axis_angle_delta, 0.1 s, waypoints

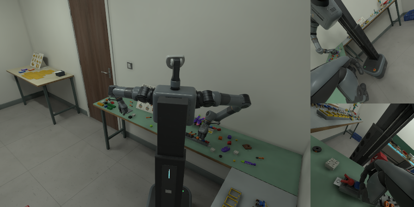R 251 -256 832, -1 0 -100, -80 60 1, 0, tips 18 37 108, 24 51 109, 6 44 75, -13 40 67. L 397 521 923, -2 -2 -100, 59 81 -2, 13, tips 17 -26 108, 26 -67 109, 6 -44 74, -13 -40 67. Base. Camera -1152 -69 1889, 87 15 -46, 17 -99 0

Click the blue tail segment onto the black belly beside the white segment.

right position: -0.1 -0.1 0.0; rotation: -0.71 0.21 -0.67 0.5; gripper: 0.1; thumb: 0.0 0.4 0.0; index: 0.1 0.1 0.0; middle: 0.0 0.1 0.0; ring: 0.0 0.0 -0.1
left position: 0.0 0.0 0.0; rotation: 0.48 0.26 -0.84 0.5; gripper: 1.4; thumb: 0.0 0.1 0.0; index: 0.0 0.0 0.0; middle: 0.0 0.0 -0.1; ring: 0.0 0.0 -0.1
base: 0.0 0.0 0.0
